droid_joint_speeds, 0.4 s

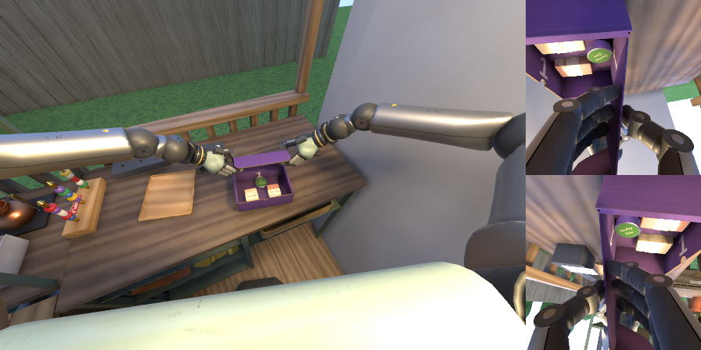R joints 94 55 -112 99 -29 28 -46, 571 -134 155, 10 75 -65, -97 -6 -22, 1, tips 0 -14 143, 23 1 147, 0 5 146, -23 9 143. L joints 97 45 -118 109 -18 8 -26, 558 25 156, 21 -73 -65, 97 9 22, 1, tips 0 14 143, 23 -2 147, 0 -5 145, -23 -10 143. Torso joints 762. Base. Head -7 53. Camera 130 -10 658, 59 -7 -80, -12 -99 0

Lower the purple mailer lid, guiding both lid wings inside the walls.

[-0.07, 0.25, -0.13, 0.36, 0.41, -0.43, -0.40, 1.00, 0.000, 0.007, -0.005, 0.000, -0.005, -0.005, 0.000, -0.003, -0.002, 0.000, -0.006, -0.003, -0.08, 0.12, -0.15, 0.32, 0.35, -0.58, -0.52, 1.00, 0.000, -0.007, -0.003, 0.000, 0.004, -0.004, 0.000, 0.006, -0.003, 0.000, 0.003, 0.000, -0.006, 0.000, 0.000, 0.000, 0.00, 0.00]
